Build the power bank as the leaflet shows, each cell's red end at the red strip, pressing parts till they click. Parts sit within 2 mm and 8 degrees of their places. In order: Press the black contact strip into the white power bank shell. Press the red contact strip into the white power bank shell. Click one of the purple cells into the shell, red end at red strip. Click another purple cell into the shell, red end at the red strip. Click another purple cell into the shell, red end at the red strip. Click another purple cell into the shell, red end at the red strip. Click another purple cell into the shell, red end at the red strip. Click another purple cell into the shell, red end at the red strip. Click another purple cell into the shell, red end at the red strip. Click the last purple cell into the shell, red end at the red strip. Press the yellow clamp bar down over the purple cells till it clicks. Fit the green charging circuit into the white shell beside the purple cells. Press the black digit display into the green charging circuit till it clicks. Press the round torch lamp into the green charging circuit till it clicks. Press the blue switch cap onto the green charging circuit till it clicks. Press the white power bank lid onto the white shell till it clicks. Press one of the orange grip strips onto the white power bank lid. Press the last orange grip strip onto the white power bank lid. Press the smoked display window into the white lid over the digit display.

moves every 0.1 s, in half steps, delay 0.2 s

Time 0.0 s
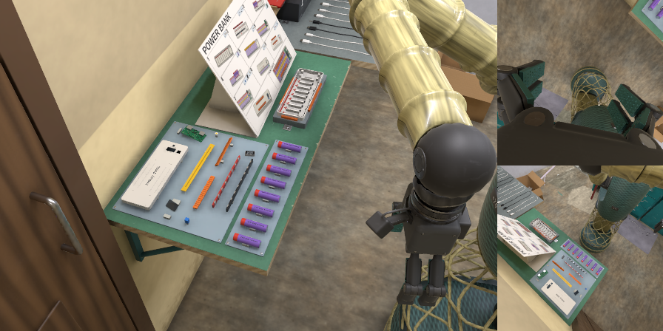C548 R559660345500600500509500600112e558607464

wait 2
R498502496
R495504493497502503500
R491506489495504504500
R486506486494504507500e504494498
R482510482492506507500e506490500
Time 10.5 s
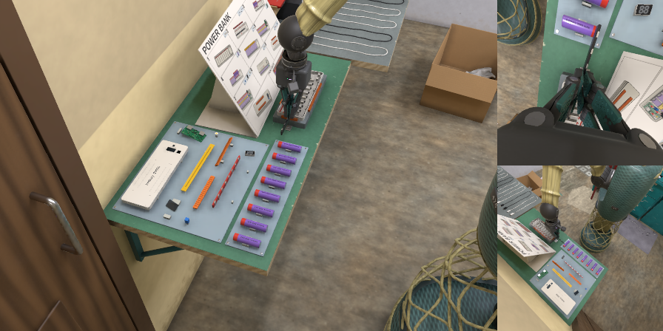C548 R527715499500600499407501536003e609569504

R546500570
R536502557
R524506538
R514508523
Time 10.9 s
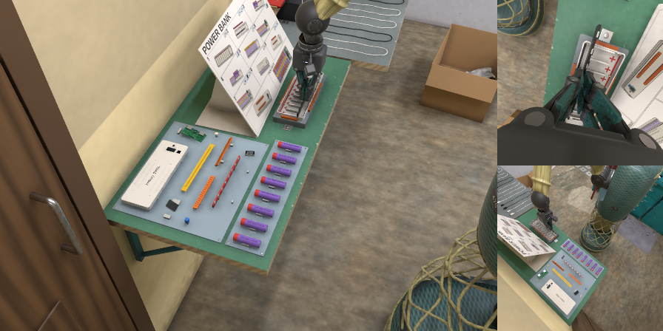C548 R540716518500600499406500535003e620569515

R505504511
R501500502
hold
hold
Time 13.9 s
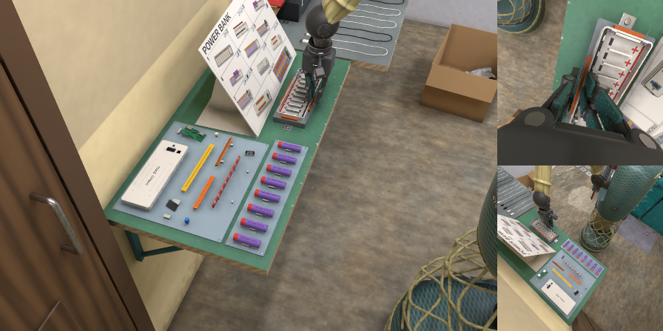C548 R546721520501600500407501536012e621569517

R502522499
hold
hold
R502504499
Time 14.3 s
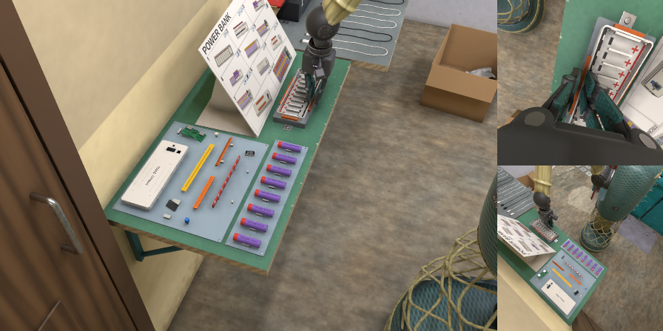C548 R546722520500600500407499536012e620569516

R500486496
R489478483
R472476464499498498518
R453486444
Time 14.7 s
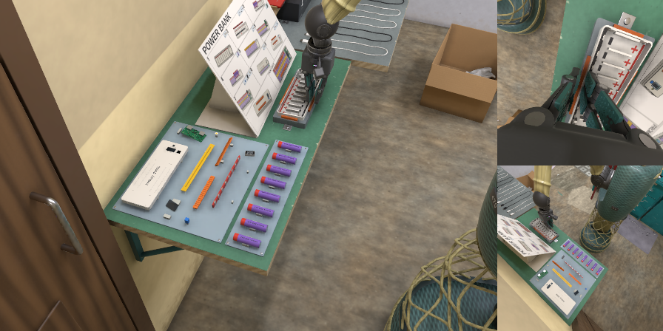C548 R545720520501600500407501536012e621569516

R442496431
R435498421
R433498415
R430500414
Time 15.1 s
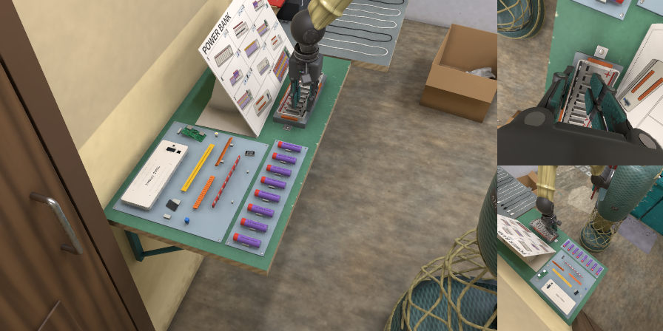C548 R534718507502600500406502535030e615569510

R429500417
R429500417
R430500414
R430500414
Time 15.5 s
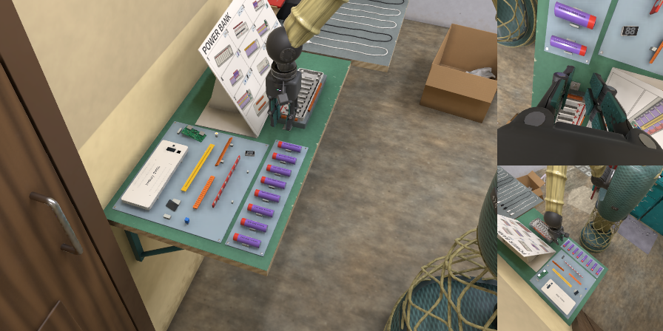C548 R519717489502600500406502535030e602571499

R428500415
R429500417
R432500418
R433498420
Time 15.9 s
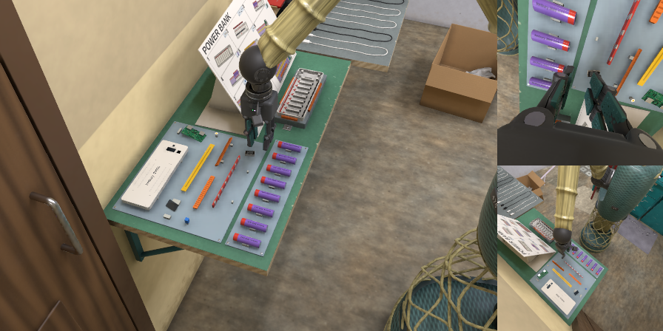C548 R503717471502600500406502535030e590576487

R437500424
R447502435
R457504448
R471506466
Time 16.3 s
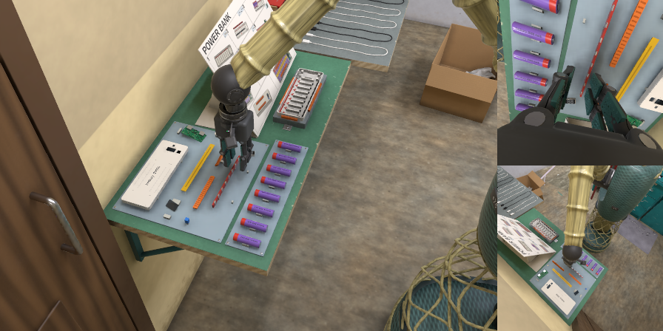C548 R489718454502600500406502535030e580582475

R483510479
hold
hold
R502498499
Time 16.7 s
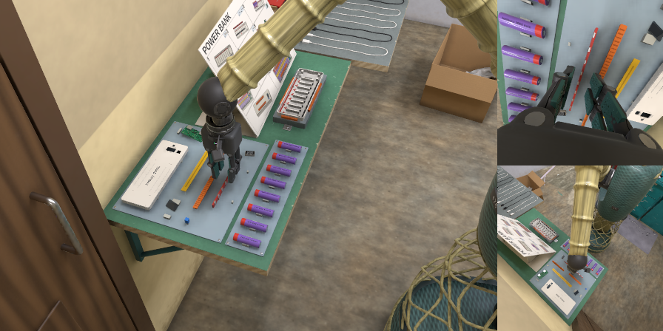C548 R483719447502600500406501535030e574587470

hold
R500502500500502500483
R501512502
R501522502
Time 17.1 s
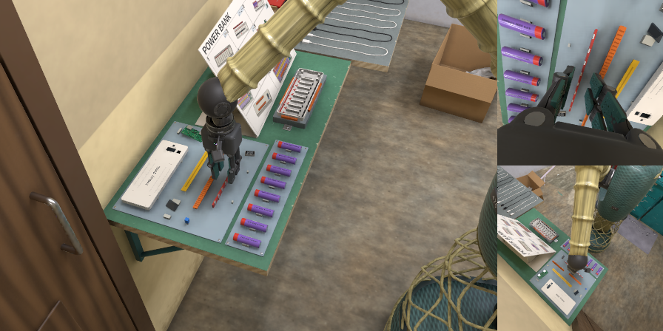C548 R483719447501600500407501536030e574587470

R500524500501500502500
R499520498
R501514497
R502508499
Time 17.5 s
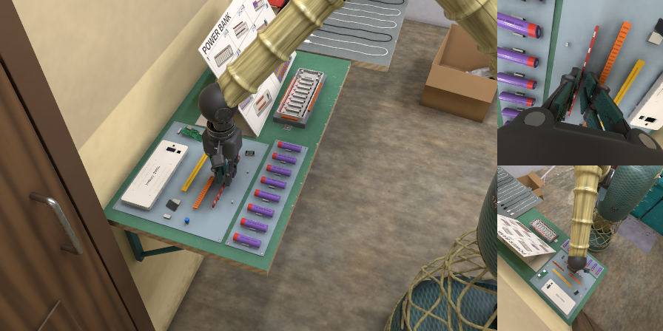C548 R483723447501600500407500536013e573588469

hold
R500500500
R500500500500500500487
hold
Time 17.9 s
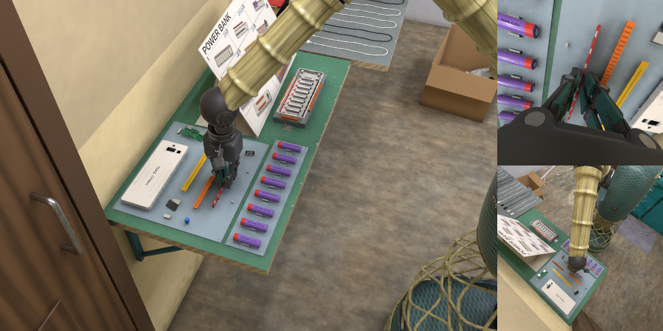C548 R483725447500600500407500536013e572589469

hold
hold
hold
hold
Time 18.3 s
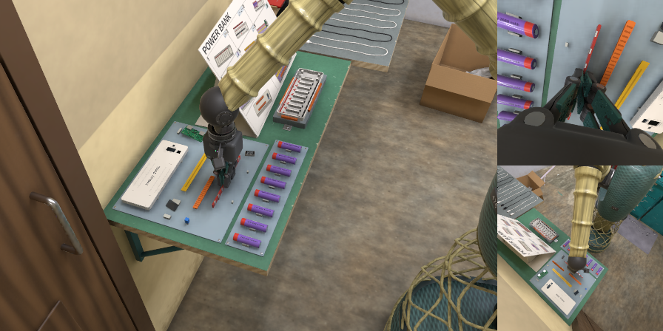C548 R483725447501600500407500536003e572589469

R500488500
R500476500
R503460501
R508452510
R524464538
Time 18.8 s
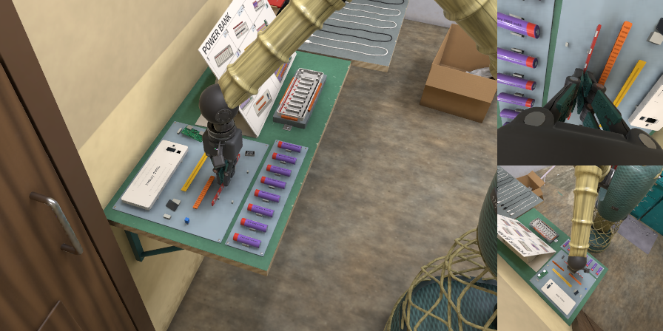C548 R483723447500600500407500536003e573588469

R541484568e535472542
R549496588e537474554
R550498596e538478560
R551500598e538480562
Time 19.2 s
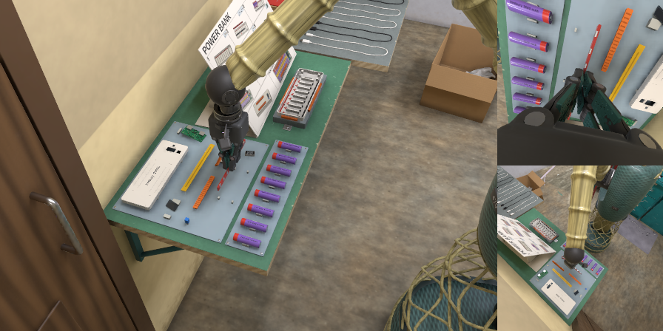C548 R488716455500600500407500536003e580582475

R551500598e538484562
R550500596e540486561
R550500596499500498500e542488561
R550498596e543488558
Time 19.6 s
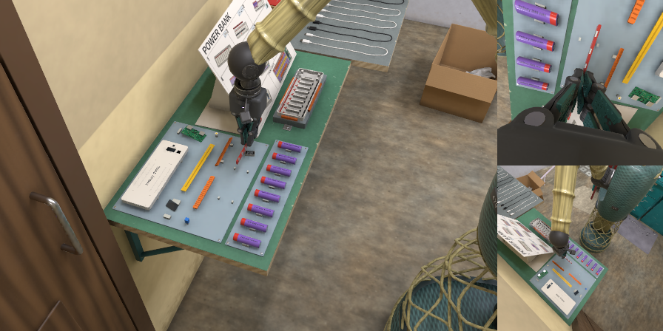C548 R499716476500600500407500536003e588578489

R550498596e543490558
R550498596e545492557
R550500596
R549500594
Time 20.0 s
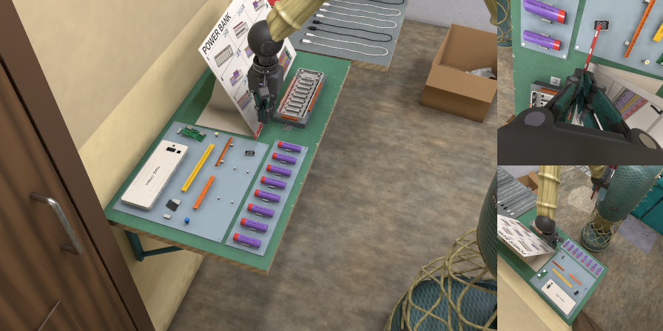C548 R511716497500600499407501536003e598575503

R546500587
R538500573
R531502559
R520506539
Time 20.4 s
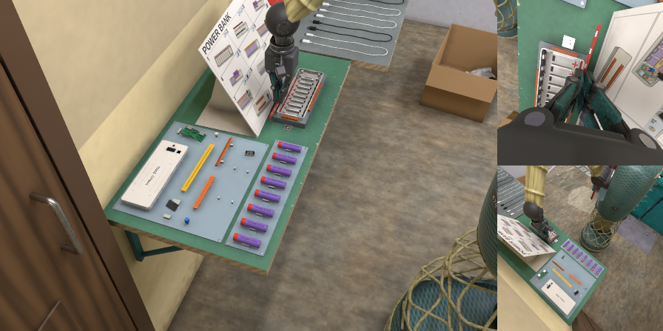C548 R522716518501600499407501536003e609575516

R514510523
R506506508
R501500502
hold
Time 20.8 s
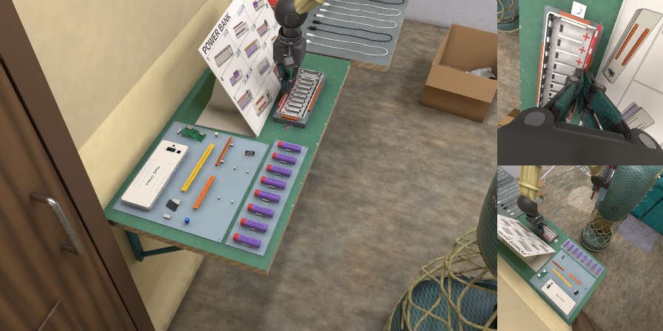C548 R527717527501600499407501536003e613576521

hold
R499506498
R499512498503500501500
R499512498
